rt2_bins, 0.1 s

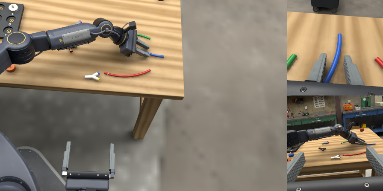R 342 -221 1092, 69 72 -7, 72 -69 -4, 110. L 818 -5 870, 57 -62 -54, -73 -68 0, 31. Camera 228 -396 1918, 38 21 -90, 71 -69 14

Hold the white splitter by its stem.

0 128 128 128 128 128 128 0 128 128 127 128 128 128 184
